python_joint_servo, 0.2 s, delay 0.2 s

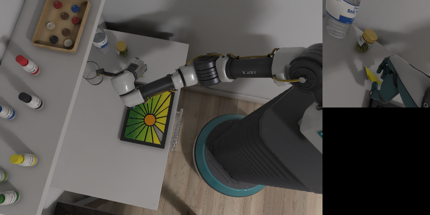R joints 17 40 59 6 -107 125, 286 -638 15, -4 -3 -100, -85 -53 5, 14, tips 17 27 106, 17 68 108, 6 43 74, -10 40 66, -22 39 60. Torso joints 438. Base. Camera 457 -238 1038, -15 -19 -97, -77 64 -1
arm.servo_j([0.300, 0.696, 1.031, 0.109, -1.875, 2.189])
arm.gripper.move(0.014)
arm.move_thumb(0.017, 0.027, 0.106)
arm.move_index(0.017, 0.068, 0.108)
arm.move_middle(0.006, 0.043, 0.074)
arm.move_ring(-0.010, 0.040, 0.066)
arm.move_little(-0.022, 0.039, 0.060)
torso.move(0.438)
base.move(0.000, 0.000, 0.000)

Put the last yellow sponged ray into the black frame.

arm.servo_j([0.306, 0.681, 0.989, 0.094, -1.837, 2.190])
arm.gripper.move(0.013)
arm.move_thumb(0.017, 0.028, 0.106)
arm.move_little(-0.021, 0.039, 0.060)
